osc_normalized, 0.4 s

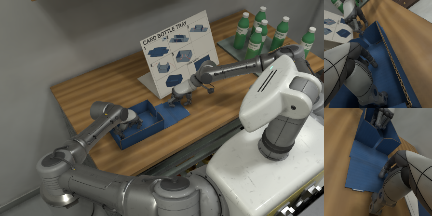R 635 -201 5, 4 9 -100, 37 92 9, 25, tips 15 22 121, 17 79 123, 7 47 80, -11 43 71. L 624 73 16, 1 1 -100, -9 100 0, 42, tips 12 -11 132, 16 -92 132, 6 -47 80, -11 -43 71. Base. Camera -124 428 1115, 54 -38 -75, -56 -83 1

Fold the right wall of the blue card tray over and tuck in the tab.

[0.000, 0.083, 0.004, 0.000, 0.000, 0.000, 0.73, -0.001, 0.001, 0.006, 0.000, 0.000, 0.000, 0.000, 0.000, 0.000, 0.000, 0.000, 0.000, 0.000, 0.000, 0.000, 0.000, 0.000, 0.000, 0.24, 0.000, 0.006, -0.006, 0.000, 0.000, 0.000, 0.000, 0.000, 0.000, 0.000, 0.000, 0.000, 0.000, 0.000, 0.000]
